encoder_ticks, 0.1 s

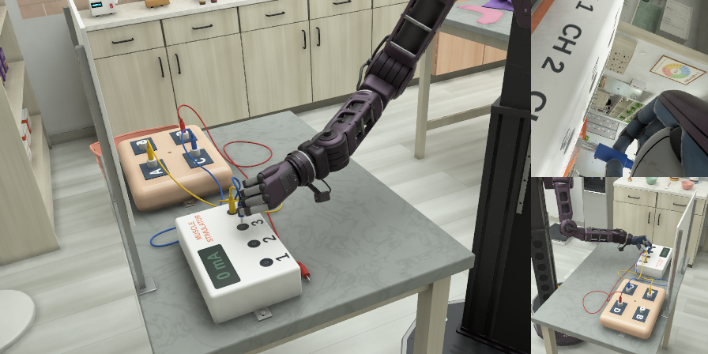R joints -3 28 -7 88 -58 -24 21, 513 -379 102, 53 -78 -34, 85 49 19, 3, tips 14 26 91, 16 45 92, 5 38 52, -9 36 47, -18 35 43. Torso joints 786. Base. Camera 1048 155 582, -66 -57 -49, -61 78 -9
2013,2370,1965,3046,1383,1772,2289,3,14,26,91,16,45,92,5,38,52,-9,36,47,-18,35,43,786,0,0,2048

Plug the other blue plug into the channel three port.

2019,2402,1929,3062,1469,1734,2229,0,16,34,87,18,35,86,5,38,52,-9,36,47,-18,34,43,786,0,0,2048
